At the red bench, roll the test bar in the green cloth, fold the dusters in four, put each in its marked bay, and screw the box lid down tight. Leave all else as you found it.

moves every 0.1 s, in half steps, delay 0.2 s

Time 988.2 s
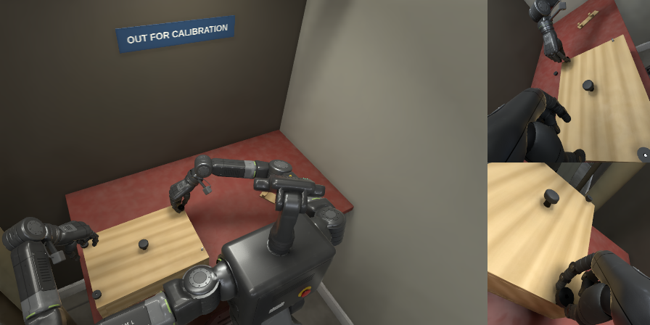C544 R458768452500600501409500458003t502534624i529558625m507545570r490543561l479541556e556727469 L396733379500600499441500419028t515483624i515423626m507457574r490460566l478461560e420707301

Rt513509497i493491495
Rt513510497i493490496
Rt513512496i494489496
Rt512513496i496488496
hold
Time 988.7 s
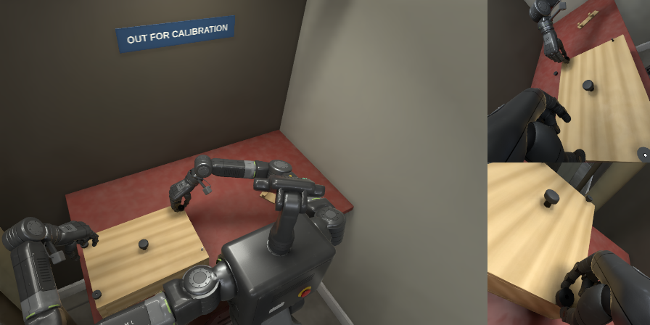C544 R458768452500600500409500458011t509528624i520563625m507545570r490543561l479541556e556727469 L396733379500600500441500419028t515483624i515423626m507457574r490460566l478461560e420707301

Rt504499500i498501500
Rt502496500i499504500
Rt499496500
Rt494498499i506501499
Rt487502500i512497500
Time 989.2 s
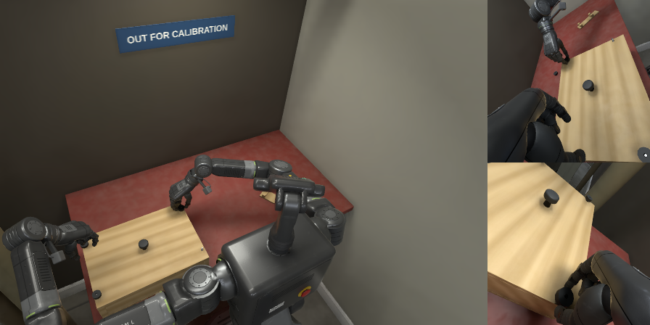C544 R458768452500600500409500458016t516525624i515567625m507545570r490543561l479541556e556727469 L396733379500600499441500419028t515483624i515423626m507457574r490460566l478461560e420707301

Rt484507500i515494500
Rt488509500i511492500
Rt497510500i503491499
Rt506511499i496489497
Rt510512498i492488496
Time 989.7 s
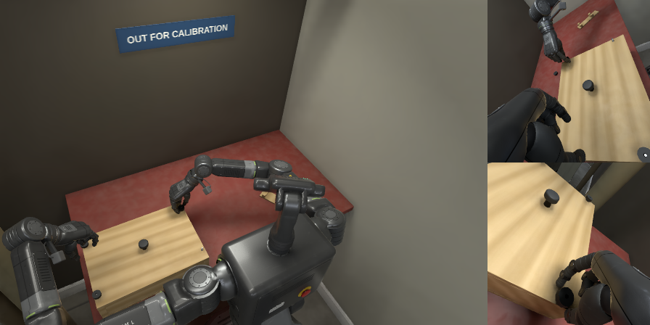C544 R458768452500600501409500458007t499530624i532561625m507545570r490543561l479541556e556727469 L396733379500600500441500419028t515483624i515423626m507457574r490460566l478461560e420707301

Rt511507499i494491497
Ri494492497
Rt511507499i494492497
Rt511507498i493492496
Rt512508497i493491496
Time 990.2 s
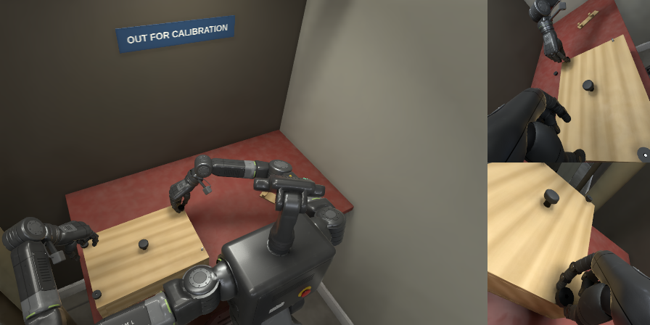C544 R458768452500600500409500458004t503533624i528559625m507545570r490543561l479541556e556727469 L396733379500600499441500419028t515483624i515423626m507457574r490460566l478461560e420707301

Rt512510497i494491496
Rt511511496i494490496
Rt510512496i495489496
Rt509513496
Rt503499500i498501500
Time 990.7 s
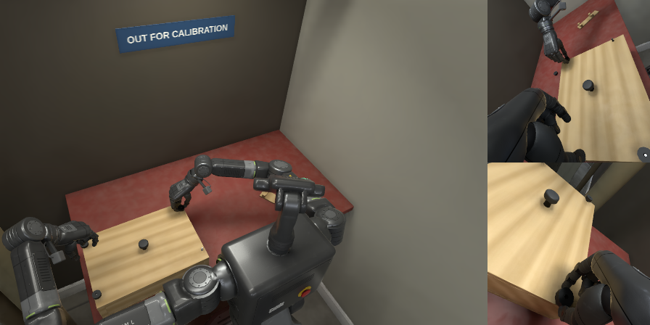C544 R458768452500600501409500458010t512528624i518563625m507545570r490543561l479541556e556727469 L396733379500600499441500419028t515483624i515423626m507457574r490460566l478461560e420707301

Rt501496500i499504500
Rt501495500i500505500
Rt496497500i503503500
Rt489501500i510499500
Rt484506500i514495500
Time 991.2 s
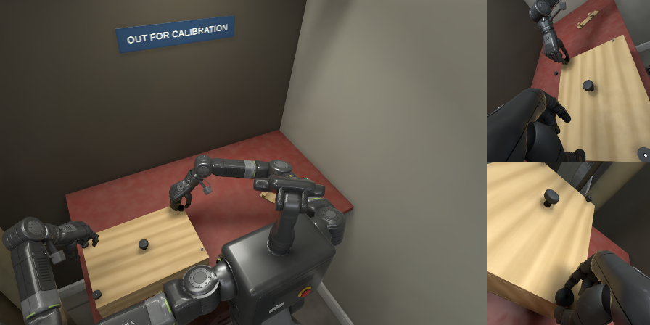C544 R458768452500600501409500458017t516524624i515568625m507545570r490543561l479541556e556727469 L396733379500600500441500419028t515483624i515423626m507457574r490460566l478461560e420707301

Rt486508500i514492500
Rt494509499i507492499
Rt503510499i498490498
Rt509512499i493488497
Rt511508500
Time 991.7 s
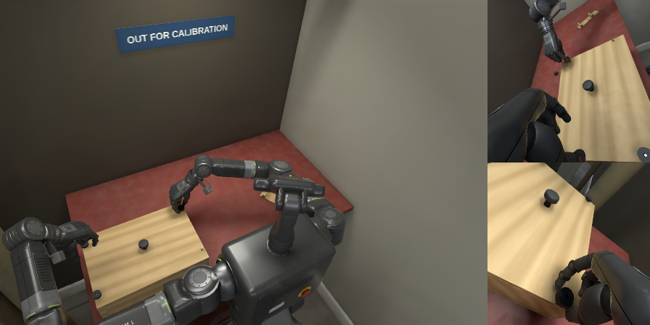C544 R458768452500600501409500458005t499532624i532560625m507545570r490543561l479541556e556727469 L396733379500600500441500419028t515483624i515423626m507457574r490460566l478461560e420707301

Ri494491497
Rt511507499i494492497
Rt511507498i493492496
Rt512508497i493492496
Rt512509497i493491496
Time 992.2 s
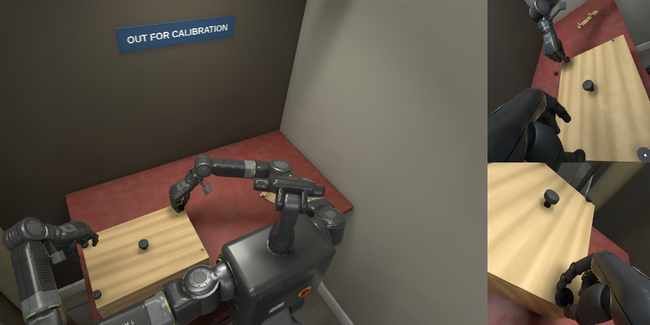C544 R458768452500600501409500458004t503533624i527559625m507545570r490543561l479541556e556727469 L396733379500600500441500419028t515483624i515423626m507457574r490460566l478461560e420707301

Rt513510497i494490496
Rt512512496i495489496
Rt511513496
Rt505500500i497500500
Rt503498500i498502500
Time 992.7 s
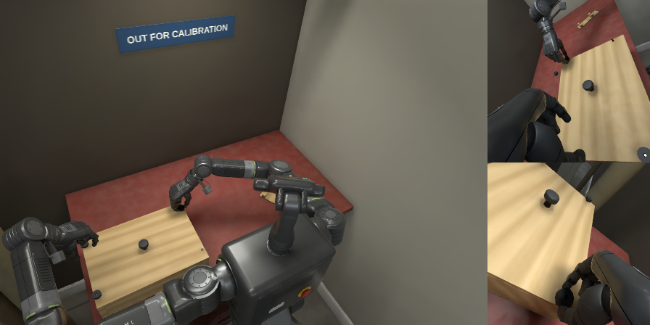C544 R458768452500600501409500458011t512528624i517564625m507545570r490543561l479541556e556727469 L396733379500600500441500419028t515483624i515423626m507457574r490460566l478461560e420707301

Rt502496499i499504499
Rt499497499i501503499
Rt492499500i507501500
Rt486503500i513497500
R502498499t484508500i515493500
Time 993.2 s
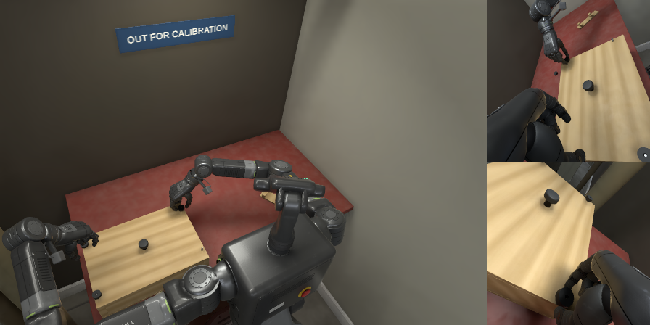C544 R458768452500600501409500458017t515524624i516568625m507545570r490543561l479541556e556727469 L396733379500600500441500419028t515483624i515423626m507457574r490460566l478461560e420707301

Rt490509500i510492500
Rt499510500i501491499
Rt507512499i494488497
Rt510512498i492488496
Rt511507499i494491497
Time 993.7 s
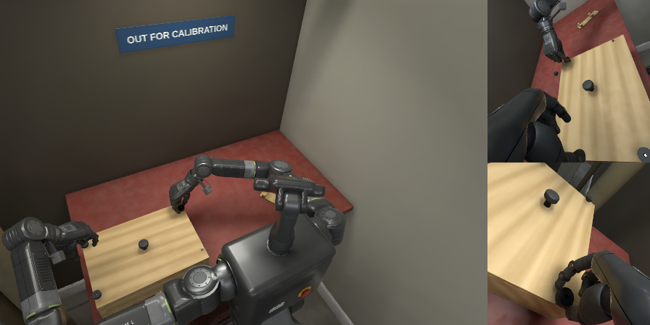C544 R458768452500600501409500458003t500534624i531558625m507545570r490543561l479541556e556727469 L396733379500600500441500419028t515483624i515423626m507457574r490460566l478461560e420707301

Rt511507499i494491497
Rt512507499
Rt512508498i493491496
Rt513509497i493491495
Rt514510497i493491496
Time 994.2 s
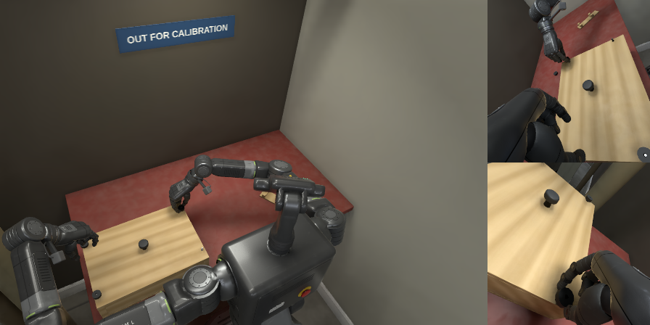C544 R458768452500600501409500458005t503532624i527559625m507545570r490543561l479541556e556727469 L396733379500600500441500419028t515483624i515423626m507457574r490460566l478461560e420707301

Ri494489496
Rt512513496i495488496
Rt510514496
Rt504499499i498501499
Rt502496500i500504500
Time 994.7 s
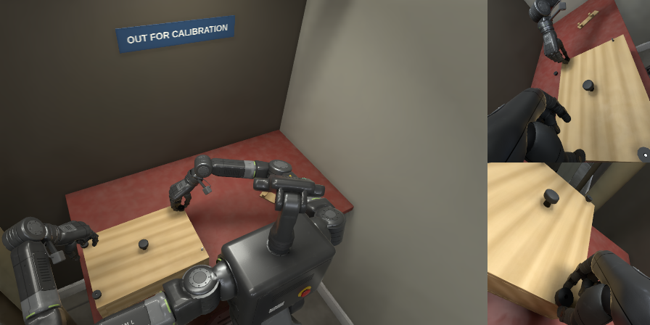C544 R458768452500600501409500458012t513527624i516564625m507545570r490543561l479541556e556727469 L396733379500600499441500419028t515483624i515423626m507457574r490460566l478461560e420707301

Rt500496500i500504500
Rt495498500i505502500
Rt488502500i511498500
Rt484506500i515494500
Rt486508500i512492500
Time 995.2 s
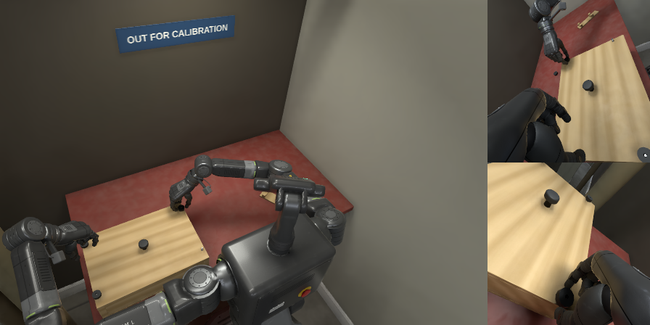C544 R458768452500600501409500458018t513524624i518568625m507545570r490543561l479541556e556727469 L397733379500600500441500419028t515483624i515423626m507457574r490460566l478461560e420707301

Rt495509499i504491499
Rt505511499i497489498
Rt510512498i493488496
Rt511507500i494491497
Ri494492497
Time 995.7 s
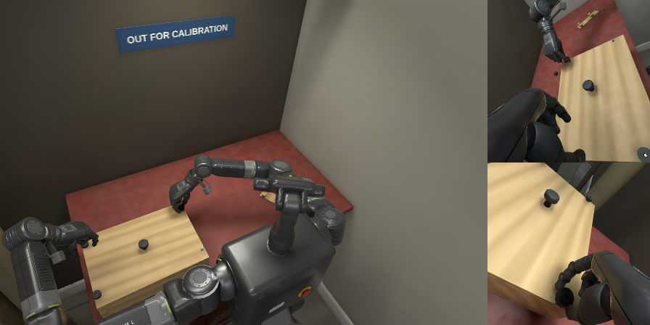C544 R458768452500600501409500458001t500535624i530557625m507545570r490543561l479541556e556727469 L396733379500600500441500419028t515483624i515423626m507457574r490460566l478461560e420707301

Rt511506499i494492497
Rt511507498i493492496
Rt512508497i493492496
Rt512509497i493491496
Rt512511497i494490496
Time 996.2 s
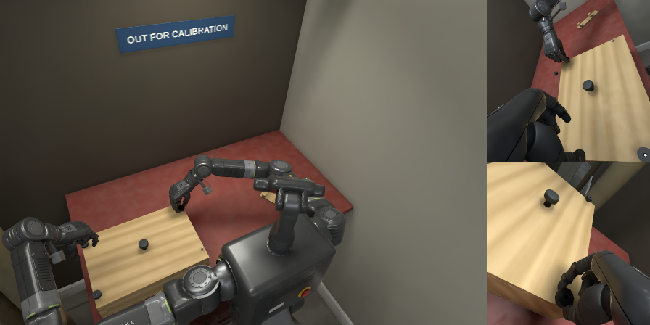C544 R458768452500600501409500458006t505531624i525560625m507545570r490543561l479541556e556727469 L396733379500600500441500419028t515483624i515423626m507457574r490460566l478461560e420707301

Rt511512496i495489496
Rt510513496
Rt504500500i498501500
Rt502497500i499503500
R504498498t501496500i499505500
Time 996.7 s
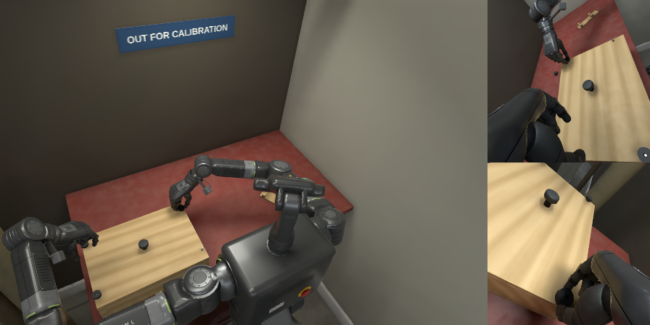C544 R458768452500600501409500458011t515528624i515564625m507545570r490543561l479541556e556727469 L396733379500600499441500419028t515483624i515423626m507457574r490460566l478461560e420707301

Rt498497499i502503499
Rt491499500i509501500
Rt485504500i514496500
Rt484508500i514492500
Rt491509500i508491500
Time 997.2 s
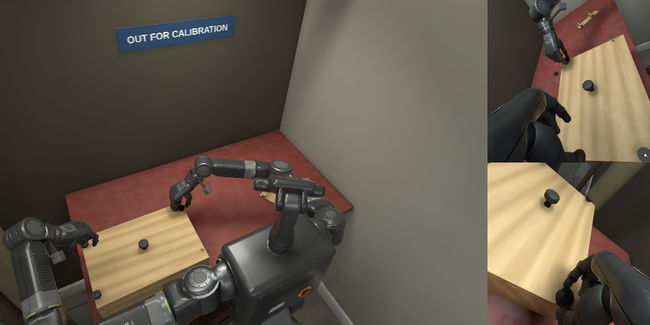C544 R458768452500600501409500458017t510524624i521568625m507545570r490543561l479541556e556727469 L396733379500600500441500419028t515483624i515423626m507457574r490460566l478461560e420707301

Rt501510500i500490499
Rt509512499i494488497
Rt510512498i492488496
Rt511507499i494491497
Ri494492497
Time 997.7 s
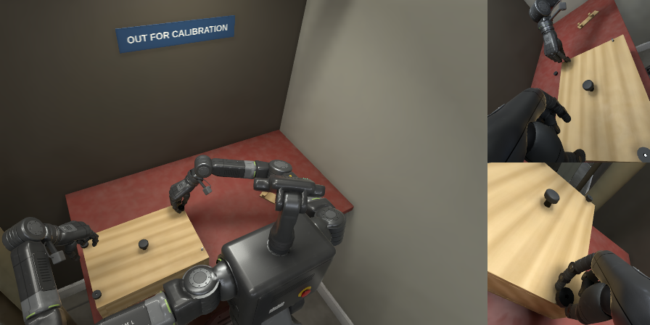C544 R458768452500600501409500458001t501535624i530557625m507545570r490543561l479541556e556727469 L396733379500600500441500419028t515483624i515423626m507457574r490460566l478461560e420707301

Rt512507498i494492496
Rt512507498i493492496
Rt513509497i493491496
Rt513510497i493490496
Rt512512496i494489496
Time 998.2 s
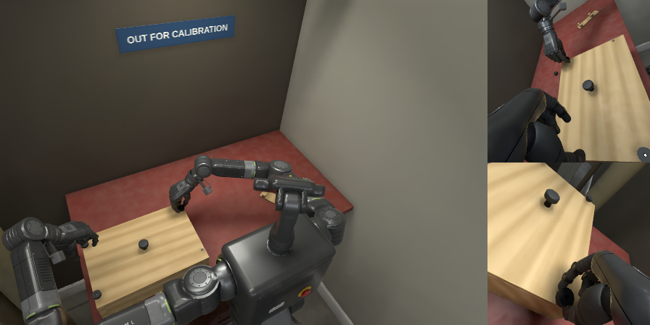C544 R458768452500600500409500458007t505531624i525561625m507545570r490543561l479541556e556727469 L396733379500600500441500419028t515483624i515423626m507457574r490460566l478461560e420707301

Rt511513496
Rt509514496
Rt504499499i498502499
Rt502496499i498505499
Rt500496500i500504500
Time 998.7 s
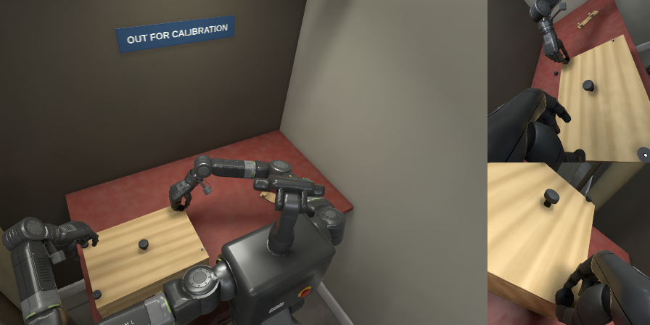C544 R458768452500600501409500458012t515527624i516564625m507545570r490543561l479541556e556727469 L396733379500600499441500419028t515483624i515423626m507457574r490460566l478461560e420707301

Rt494498500i506502500
Rt487503500i513497500
Rt484507500i515493500
Rt488509500i510492500
Rt497509500i502491499
